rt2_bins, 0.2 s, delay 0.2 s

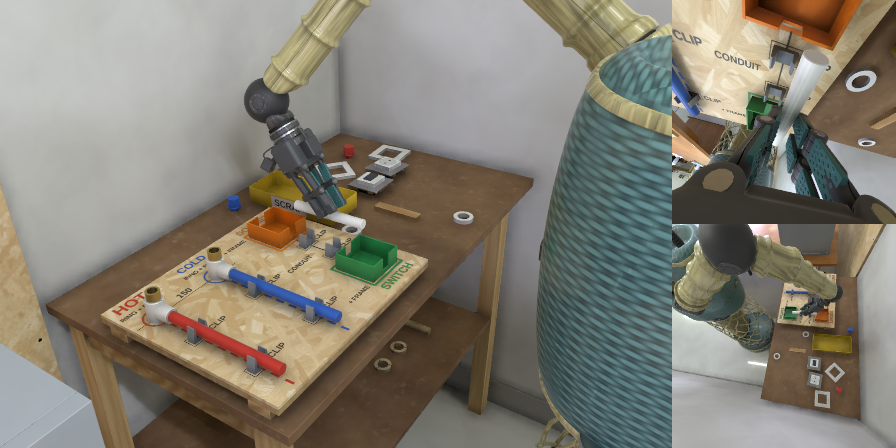R 653 -121 131, -58 1 -81, -2 -100 0, 18. Base. Camera 10 809 739, 48 -72 -50, -84 -54 -3

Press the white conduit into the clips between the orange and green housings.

0 128 130 125 128 128 128 254 128 128 128
